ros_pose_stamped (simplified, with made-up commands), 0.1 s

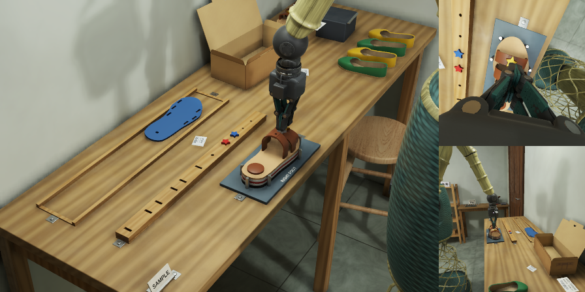R 535 -225 114, 0 0 -100, -99 13 0, 0. Base. Camera 41 1175 1080, 36 -73 -58, -90 -44 0
pose: {position: {x: 0.5353, y: -0.2251, z: 0.1139}, orientation: {x: -0.661, y: 0.751, z: 0.001, w: 0.002}}
gripper: {position: 0.0000}
base: {forward: 0.0000, left: 0.0000, turn_left: 0.000}

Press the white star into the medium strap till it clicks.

pose: {position: {x: 0.5498, y: -0.2228, z: 0.1437}, orientation: {x: -0.661, y: 0.750, z: -0.010, w: 0.013}}
gripper: {position: 0.0200}
base: {forward: 0.0002, left: 0.0000, turn_left: 0.001}
